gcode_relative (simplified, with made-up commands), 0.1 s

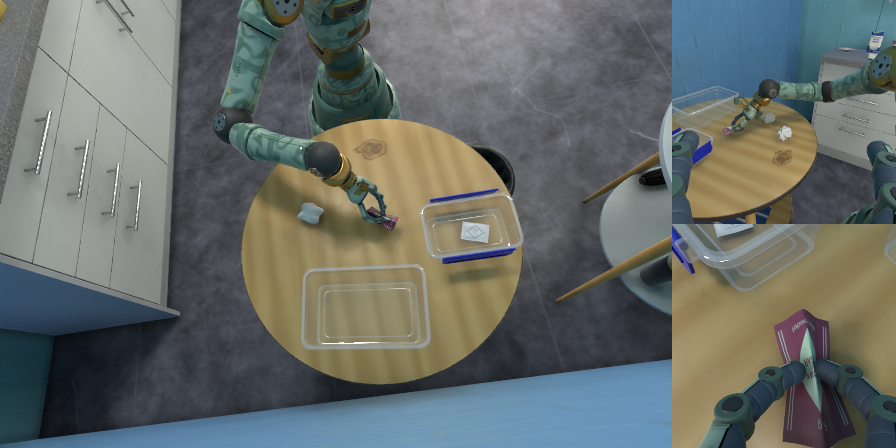R 470 -277 41, 66 23 -71, 33 -95 0, 3, tips 0 6 94, 0 20 96. L 379 133 309, -15 -98 -12, -99 15 -1, 83, tips 0 50 96, 0 -49 97. Camera 738 -477 800, -38 13 -92, 65 75 -16

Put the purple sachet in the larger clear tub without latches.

T1 G91 G1 X8.1 Y-11.8 Z13.9 A0.0 B0.0 C0.0 S0.0
T1 M100 (thumb) 0.0 -0.7 0.9
